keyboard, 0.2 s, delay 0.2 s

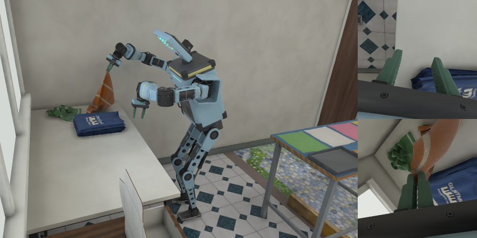R -531 603 2252, -52 85 0, 85 52 -1, 4. L -235 798 1810, -17 98 -5, -92 -18 -34, 49. Base. Camera 1769, 2 40 91, 100 -6 0

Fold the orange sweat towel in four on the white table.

R> a5 r39 s4 q1 j5 x4
